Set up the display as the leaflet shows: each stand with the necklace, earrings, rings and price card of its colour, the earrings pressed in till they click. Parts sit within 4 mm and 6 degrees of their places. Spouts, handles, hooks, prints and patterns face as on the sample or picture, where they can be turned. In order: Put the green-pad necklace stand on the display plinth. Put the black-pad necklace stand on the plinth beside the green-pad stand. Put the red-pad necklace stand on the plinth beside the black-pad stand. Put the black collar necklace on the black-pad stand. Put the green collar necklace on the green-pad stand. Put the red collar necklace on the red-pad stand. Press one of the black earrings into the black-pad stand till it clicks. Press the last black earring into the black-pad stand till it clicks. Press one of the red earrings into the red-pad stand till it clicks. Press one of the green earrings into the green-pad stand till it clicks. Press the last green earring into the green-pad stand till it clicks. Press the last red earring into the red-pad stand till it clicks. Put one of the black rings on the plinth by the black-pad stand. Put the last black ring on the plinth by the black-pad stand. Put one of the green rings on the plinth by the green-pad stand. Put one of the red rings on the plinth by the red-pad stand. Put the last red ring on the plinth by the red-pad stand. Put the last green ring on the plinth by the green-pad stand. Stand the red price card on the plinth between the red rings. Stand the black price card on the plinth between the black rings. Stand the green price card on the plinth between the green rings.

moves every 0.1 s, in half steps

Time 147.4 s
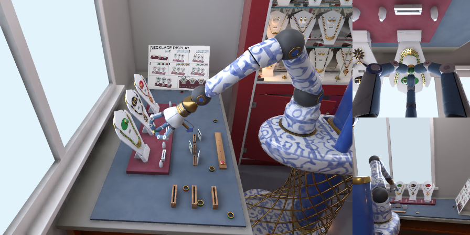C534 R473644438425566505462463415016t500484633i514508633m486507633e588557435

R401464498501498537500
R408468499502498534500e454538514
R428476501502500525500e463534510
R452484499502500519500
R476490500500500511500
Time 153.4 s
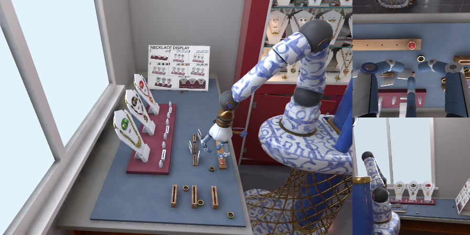C534 R542668431491600500445495417032t500476633i521512633m479512633e605548430

R544518496498500481500e496508491
R523508498500500489500e498506490
Re498504496
hold
hold
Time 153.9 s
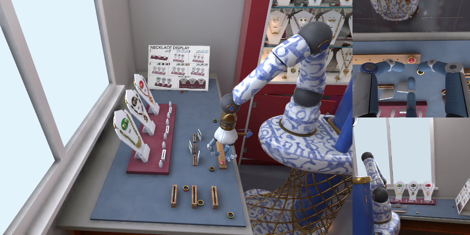C534 R548671430500600500445500417032t500476633i521512633m479512633e605549428

R500516500
R502532499
R502538499
R503536501
R501532502
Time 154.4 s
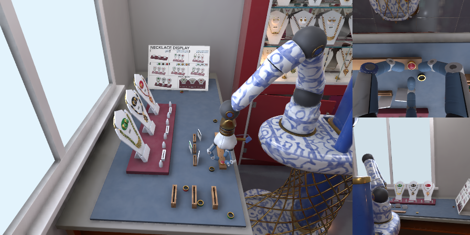C534 R548678430500600500444500417032t500476633i521512633m479512633e600553427

R500528500
R500516500
hold
hold
hold
Rt500507500i495497500m505497500
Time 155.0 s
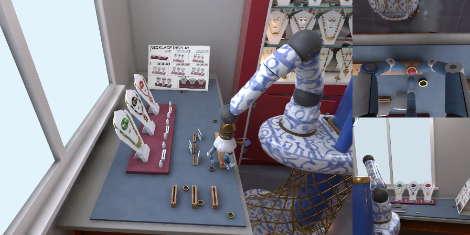C534 R548682430500600500444500417032t500476633i521512633m479512633e598554426

hold
Rm505497500
Rt500504500i495497500m505497500
Rt500503500i495497500m505497500
Rt500504500i495497500m505497500
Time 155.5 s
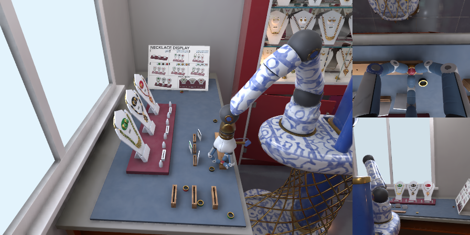C534 R548682430500600500444500417017t500484633i515509633m486508634e598554426

Rt500501498i497498497m504498497
Rt500502497i495497495m505497495
hold
Rt500503498
Rt500504498i495497497m505497497
hold
Rt500505497i494496496m506496496
